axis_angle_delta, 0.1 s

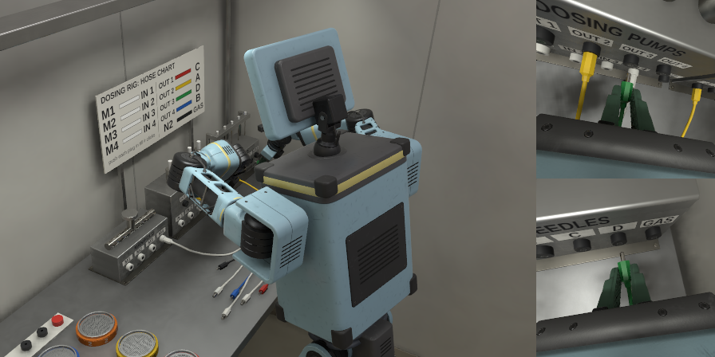R 664 -386 68, 53 0 -85, 29 -94 18, 15. L 564 -61 116, 52 0 -85, 27 -95 17, 15. Base. Camera -768 1066 1218, 59 -62 -51, -70 -71 4

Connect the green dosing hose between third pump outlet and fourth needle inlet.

right position: 0.9 0.3 0.0; gripper: 0.0
left position: 0.8 0.3 0.0; rotation: -0.56 0.83 0.00 0.5; gripper: 0.0
